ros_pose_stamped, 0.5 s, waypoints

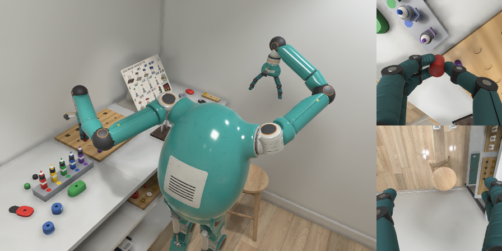R 361 -89 1233, 0 0 -100, 0 100 0, 126, tips 0 -75 146, 12 74 147, -12 74 147. L -184 597 957, -2 -3 -100, 65 76 -3, 11, tips 0 14 145, 12 -14 146, -12 -15 146. Base. Camera -1047 -434 1896, 74 39 -55, 52 -85 9
right_pose: {position: {x: 0.3614, y: -0.0895, z: 1.2326}, orientation: {x: -0.001, y: -1.000, z: -0.001, w: 0.000}}
right_gripper: {position: 0.1261}
right_thumb: {thumb_x: 0.0000, thumb_y: -0.0749, thumb_z: 0.1456}
right_index: {index_x: 0.0115, index_y: 0.0736, index_z: 0.1467}
right_middle: {middle_x: -0.0115, middle_y: 0.0736, middle_z: 0.1467}
left_pose: {position: {x: -0.1838, y: 0.5971, z: 0.9567}, orientation: {x: -0.349, y: -0.937, z: 0.016, w: 0.003}}
left_gripper: {position: 0.0112}
left_thumb: {thumb_x: 0.0000, thumb_y: 0.0140, thumb_z: 0.1445}
left_index: {index_x: 0.0115, index_y: -0.0138, index_z: 0.1462}
left_middle: {middle_x: -0.0115, middle_y: -0.0149, middle_z: 0.1463}
base: {forward: 0.0000, left: 0.0000, turn_left: 0.000}

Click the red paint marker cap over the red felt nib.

right_pose: {position: {x: 0.3613, y: -0.0894, z: 1.2330}, orientation: {x: -0.001, y: -1.000, z: -0.001, w: 0.000}}
left_pose: {position: {x: -0.3727, y: 0.5941, z: 0.9761}, orientation: {x: -0.060, y: -0.998, z: 0.030, w: -0.003}}
left_gripper: {position: 0.0000}
left_thumb: {thumb_x: 0.0000, thumb_y: -0.0099, thumb_z: 0.1324}
left_index: {index_x: 0.0115, index_y: 0.0042, index_z: 0.1382}
left_middle: {middle_x: -0.0115, middle_y: 0.0050, middle_z: 0.1374}
base: {forward: 0.0001, left: 0.0000, turn_left: 0.000}
